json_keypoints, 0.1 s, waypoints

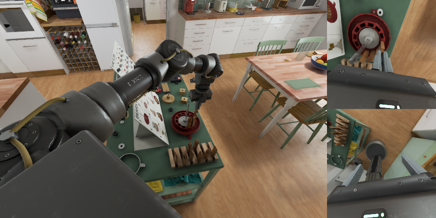R 321 -216 494, 0 0 -100, 0 -100 0, 110. L 676 249 154, 0 0 -100, 75 -66 0, 5. Base. Head 38 46. Camera 113 49 735, 54 43 -72, 62 -78 0
{"right": {"points": [321.2, -216.7, 614.0, 321.4, -151.5, 494.2, 321.1, -281.5, 493.9]}, "left": {"points": [675.4, 248.3, 274.4, 684.9, 240.5, 154.4, 666.1, 257.0, 154.4]}, "base": [0.0, 0.0, 0.000], "head": [0.670, 0.811]}

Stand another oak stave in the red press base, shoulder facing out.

{"right": {"points": [320.5, -215.7, 614.5, 320.7, -150.5, 494.6, 320.5, -280.5, 494.4]}, "left": {"points": [675.5, 249.0, 269.8, 683.2, 241.9, 149.8, 668.3, 255.3, 149.7]}}
